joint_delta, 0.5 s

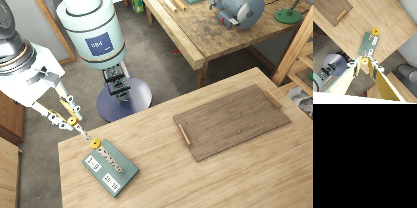R joints 13 33 115 0 33 -52, 695 -148 322, 0 0 -100, 63 -78 0, 28. Torso joints 240. Camera 1100 46 805, -57 12 -81, 36 93 -12

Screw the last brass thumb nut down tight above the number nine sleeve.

R499500498499504971472
